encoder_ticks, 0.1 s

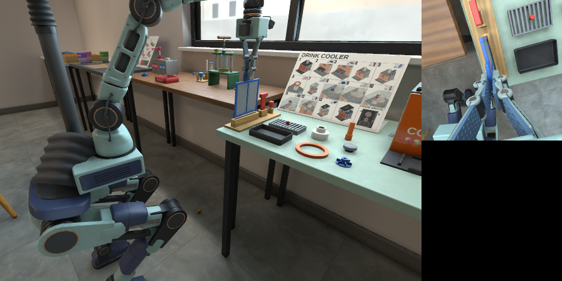R joints 20 22 -7 60 3 97 -34, 499 -209 921, 1 0 -100, 14 -99 0, 5. Torso joints 26. Base. Camera -102 -807 1036, 53 74 -42, 81 -58 0
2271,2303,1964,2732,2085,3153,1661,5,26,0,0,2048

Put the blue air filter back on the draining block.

2271,2301,1965,2744,2085,3143,1661,0,26,0,0,2048
